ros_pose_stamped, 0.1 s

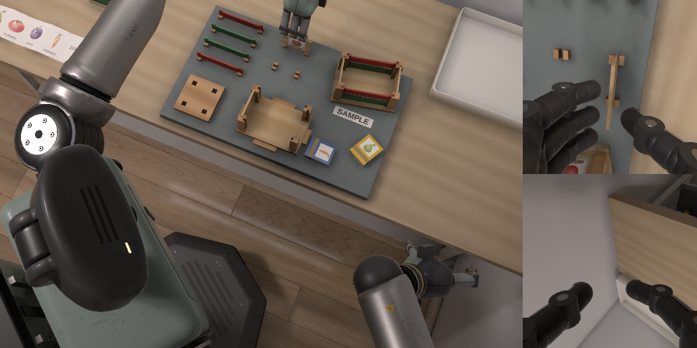R 574 -283 236, 76 -22 -62, -37 63 -68, 27, tips 0 -23 145, 23 102 129, 0 21 146, -23 102 129. L 639 364 124, -8 -6 -99, 81 58 -10, 16, tips 0 18 145, 23 -16 147, 0 -16 147, -23 -16 147. Base. Camera 204 -191 1235, 15 25 -96, 86 -52 0
right_pose: {position: {x: 0.5741, y: -0.2835, z: 0.2361}, orientation: {x: -0.335, y: 0.834, z: -0.270, w: 0.345}}
right_gripper: {position: 0.0266}
right_thumb: {thumb_x: 0.0000, thumb_y: -0.0234, thumb_z: 0.1451}
right_index: {index_x: 0.0230, index_y: 0.1025, index_z: 0.1289}
right_middle: {middle_x: 0.0000, middle_y: 0.0210, middle_z: 0.1462}
right_ring: {ring_x: -0.0230, ring_y: 0.1025, ring_z: 0.1291}
left_pose: {position: {x: 0.6391, y: 0.3641, z: 0.1242}, orientation: {x: -0.454, y: -0.889, z: 0.046, w: 0.021}}
left_gripper: {position: 0.0164}
left_thumb: {thumb_x: 0.0000, thumb_y: 0.0181, thumb_z: 0.1448}
left_index: {index_x: 0.0230, index_y: -0.0161, index_z: 0.1465}
left_middle: {middle_x: 0.0000, middle_y: -0.0161, middle_z: 0.1466}
left_ring: {ring_x: -0.0230, ring_y: -0.0160, ring_z: 0.1466}
base: {forward: 0.0000, left: 0.0000, turn_left: 0.000}

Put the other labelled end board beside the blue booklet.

right_pose: {position: {x: 0.5743, y: -0.2832, z: 0.2360}, orientation: {x: -0.335, y: 0.834, z: -0.270, w: 0.345}}
right_gripper: {position: 0.0268}
right_thumb: {thumb_x: 0.0000, thumb_y: -0.0235, thumb_z: 0.1450}
right_index: {index_x: 0.0230, index_y: 0.1021, index_z: 0.1293}
right_middle: {middle_x: 0.0000, middle_y: 0.0210, middle_z: 0.1461}
right_ring: {ring_x: -0.0230, ring_y: 0.1021, ring_z: 0.1293}
left_pose: {position: {x: 0.6391, y: 0.3644, z: 0.1206}, orientation: {x: -0.455, y: -0.889, z: 0.045, w: 0.021}}
left_gripper: {position: 0.0167}
left_thumb: {thumb_x: 0.0000, thumb_y: 0.0184, thumb_z: 0.1447}
left_index: {index_x: 0.0230, index_y: -0.0162, index_z: 0.1465}
left_middle: {middle_x: 0.0000, middle_y: -0.0162, middle_z: 0.1465}
left_ring: {ring_x: -0.0230, ring_y: -0.0162, ring_z: 0.1466}
base: {forward: 0.0002, left: 0.0000, turn_left: 0.000}
